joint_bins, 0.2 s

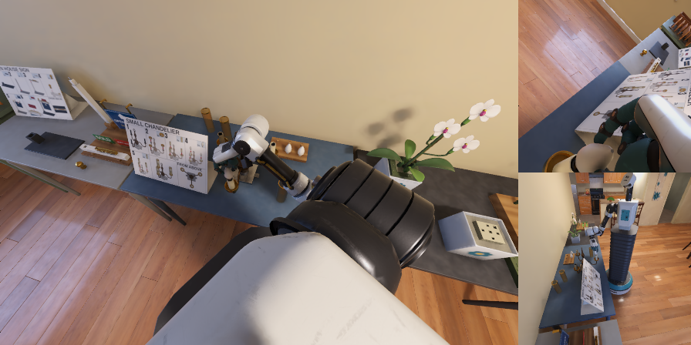R joints -1 25 128 47 -89 -22, 388 -223 986, 1 1 -100, 71 71 1, 12, tips 7 27 124, 22 64 125, 6 45 69, -10 42 62, -21 41 56. Torso joints 458. Base. Head -44 57. Camera 40 -53 1547, 39 -37 -84, -70 -72 0

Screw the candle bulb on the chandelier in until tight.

128 128 128 128 128 128 0 130 128 128 127 128 128 128 128 128 128 128 128 128 128 128 128 128 128 128 128 128
